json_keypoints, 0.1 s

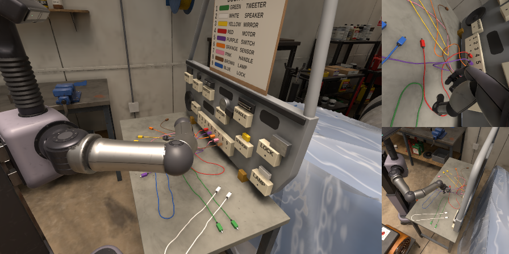R 533 -194 114, -2 -19 -98, 88 47 -11, 15, tips 14 20 90, 14 59 91, 5 36 62, -9 33 55. Base. Camera -64 -670 673, 69 54 -48, 63 -77 3
{"arm": {"points": [536.2, -171.1, 231.8, 518.0, -202.7, 116.1, 548.9, -186.2, 112.1], "thumb": [13.8, 19.6, 90.2], "index": [14.3, 58.7, 91.0], "middle": [5.3, 36.2, 62.5], "ring": [-8.6, 33.5, 55.4]}, "base": [0.0, 0.0, 0.000]}

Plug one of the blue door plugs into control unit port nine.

{"arm": {"points": [525.1, -153.5, 227.5, 517.6, -191.9, 112.7, 545.0, -170.4, 109.1], "thumb": [13.8, 19.4, 90.2], "index": [14.2, 59.2, 91.3], "middle": [4.6, 36.2, 62.7], "ring": [-8.6, 33.4, 55.4]}, "base": [0.1, 0.1, 0.000]}
